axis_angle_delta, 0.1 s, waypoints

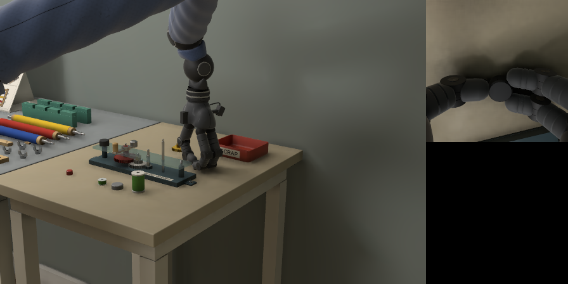R 820 -189 1, 0 0 -100, -23 -97 0, 16, tips 0 -19 157, 15 19 159, -15 20 158. Base. Camera -244 -1187 506, 72 64 -29, 67 -74 2

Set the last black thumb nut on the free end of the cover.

position: 0.0 0.0 0.0; rotation: -0.14 0.05 0.99 0.5; gripper: 0.2; thumb: 0.0 0.4 -0.1; index: 0.0 -0.4 -0.1; middle: 0.0 -0.2 -0.1
base: 0.0 0.0 0.1
